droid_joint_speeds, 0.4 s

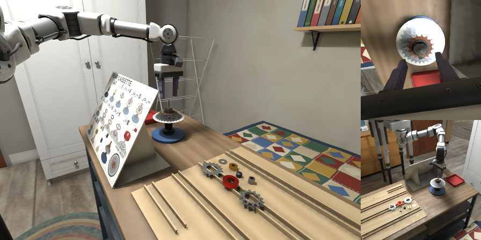R joints -58 106 93 100 74 84 -135, 746 62 193, 0 0 -100, -100 -7 1, 54. Torso joints 686. Base. Camera 345 -548 377, 56 74 -38, 80 -60 3

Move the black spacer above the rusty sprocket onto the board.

[0.01, -0.07, 0.09, 0.03, 0.08, -0.08, -0.05, 0.51, 0.000, 0.000, 0.000, 0.000]
